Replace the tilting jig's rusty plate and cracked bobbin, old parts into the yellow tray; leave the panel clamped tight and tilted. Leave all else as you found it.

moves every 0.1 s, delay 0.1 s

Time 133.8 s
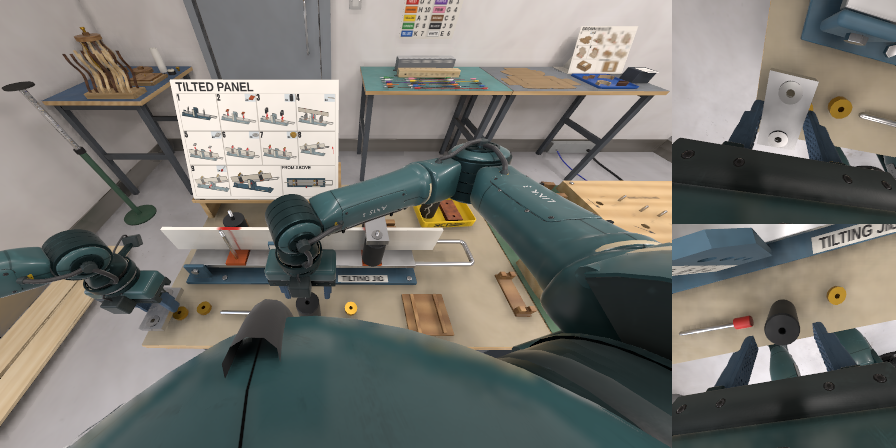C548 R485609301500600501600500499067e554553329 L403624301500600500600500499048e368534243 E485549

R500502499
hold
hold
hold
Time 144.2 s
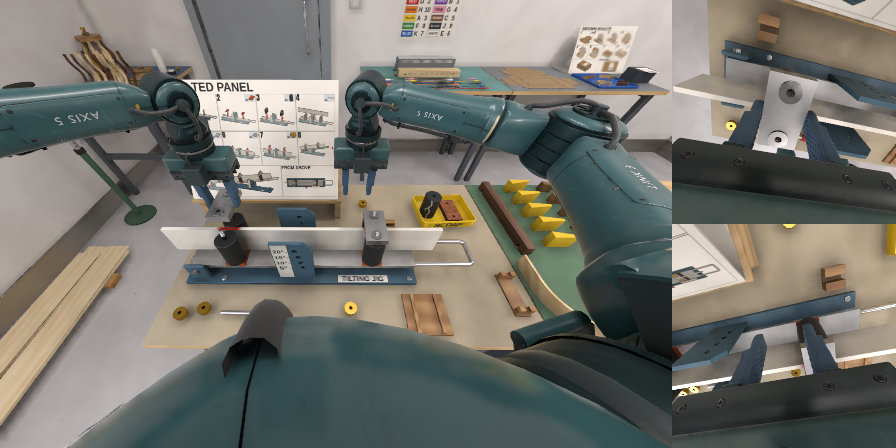C548 R517589360500600500600500500044e584538325 L438585344500600500600500499048e394520283 E485549

R524518514
R512521517
R504526522
R500532530
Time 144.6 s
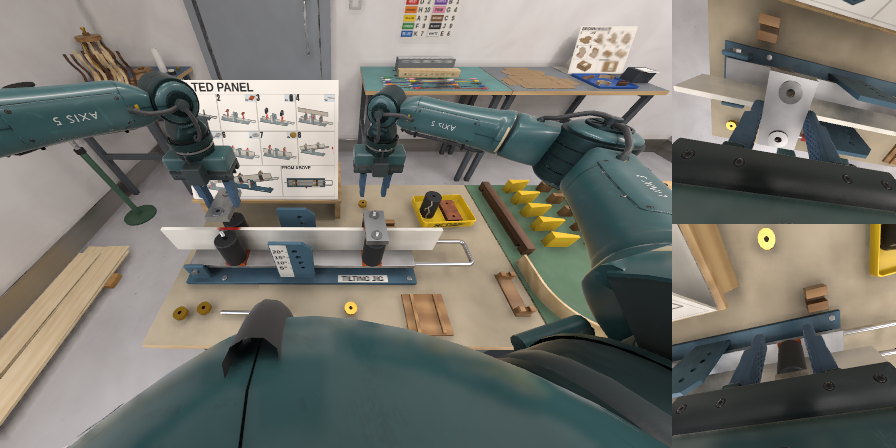C548 R524598368500600500600500500044e585541324 L438585344500600500600500499048e394520283 E485549

R498536534 L500500501
R498537536
R498538537
R498537536
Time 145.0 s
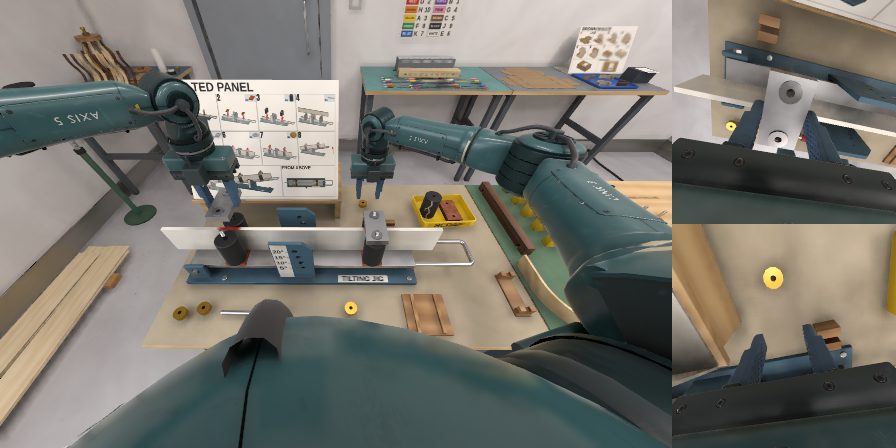C548 R524615383500600499600500500044e573548327 L438585344500600500600500499048e395520283 E485549

R498532531
R498524523
R499514514
R499505506
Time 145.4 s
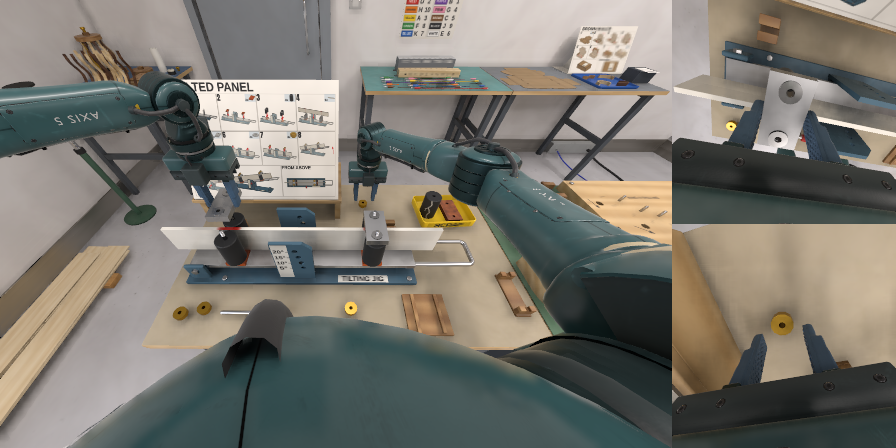C548 R524625393500600500600500500044e558553329 L438585344500600500600500499048e395520283 E485549

hold
hold
R500504500500507500500 L500504492
R500508500500514500500 L500508484
